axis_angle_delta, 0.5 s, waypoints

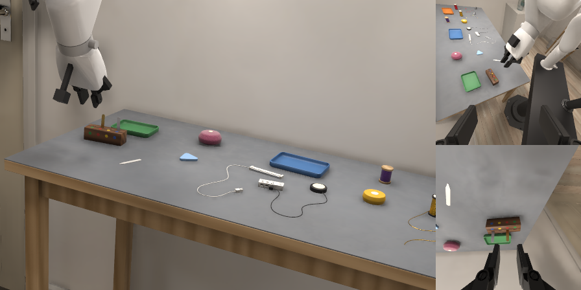R 405 -4 134, 29 43 -86, -76 65 6, 26. L 353 240 297, 11 -77 -63, -93 -30 21, 89. Camera 134 -1385 522, 38 86 -33, 92 -37 10

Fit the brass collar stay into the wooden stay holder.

right position: -0.5 -0.7 1.3; rotation: -0.04 0.85 0.53 0.7
left position: 0.0 0.0 0.0; rotation: 1.00 0.03 0.03 0.1
